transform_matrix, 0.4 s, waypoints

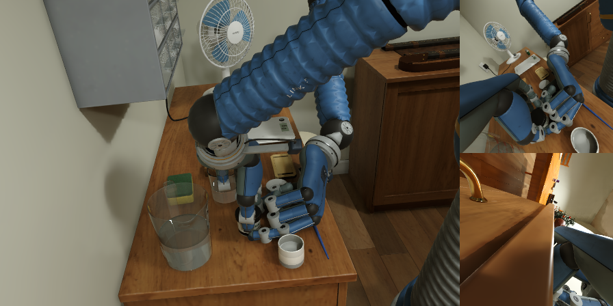R 740 120 16, 95 17 -28, -18 98 0, 24, tips 26 41 198, 28 110 200, 11 72 101, -19 69 90. L 750 122 60, -1 1 -100, 8 100 1, 58, tips 25 -32 198, 41 -117 200, 10 -116 199, -19 -69 90. Camera 759 775 578, 2 -87 -50, -99 3 -10
right matrix: -0.271 -0.177 0.946 0.740 -0.048 0.984 0.171 0.120 -0.961 0.001 -0.276 0.016; gripper: 0.024; thumb: 0.026 0.041 0.198; index: 0.028 0.110 0.200; middle: 0.011 0.072 0.101; ring: -0.019 0.069 0.090
left matrix: -0.997 0.082 -0.008 0.750 0.082 0.997 0.011 0.122 0.009 0.010 -1.000 0.060; gripper: 0.058; thumb: 0.025 -0.032 0.198; index: 0.041 -0.117 0.200; middle: 0.010 -0.116 0.199; ring: -0.019 -0.069 0.090

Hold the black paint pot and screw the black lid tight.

right matrix: -0.272 -0.178 0.946 0.740 -0.054 0.984 0.170 0.119 -0.961 -0.005 -0.277 0.015; gripper: 0.008; thumb: 0.028 0.066 0.192; index: 0.030 0.086 0.194
left matrix: -0.851 -0.526 -0.004 0.750 -0.526 0.851 -0.004 0.122 0.005 -0.001 -1.000 0.062; thumb: 0.025 -0.033 0.198; index: 0.041 -0.116 0.200; ring: -0.018 -0.066 0.101
